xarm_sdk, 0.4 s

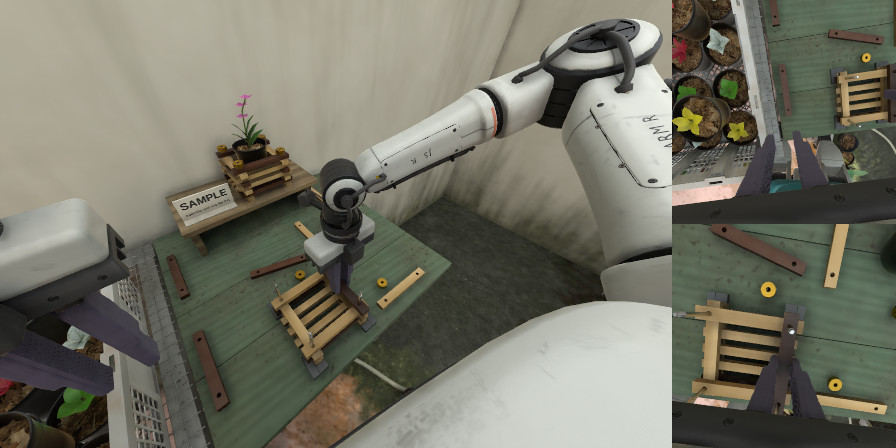R 386 -172 865, 0 0 -100, 22 -98 0, 19. L 302 121 1048, 0 0 -100, 21 -98 -1, 28. Base. Camera 144 -38 1304, 65 -33 -68, -45 -89 0
right.set_servo_cartesian([385.8, -171.6, 864.6, 179.9, 0.1, 12.6])
right.set_gripper_position(126)
left.set_servo_cartesian([301.7, 120.6, 1048.0, -179.7, 0.2, 12.4])
left.set_gripper_position(185)
base.move(0.0, 0.0, 0.0)

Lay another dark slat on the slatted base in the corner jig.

right.set_servo_cartesian([385.5, -171.6, 862.2, 179.9, 0.1, 12.0])
right.set_gripper_position(225)
left.set_servo_cartesian([301.7, 120.8, 1048.2, -179.7, 0.2, 12.4])
base.move(-0.2, 0.0, 0.0)
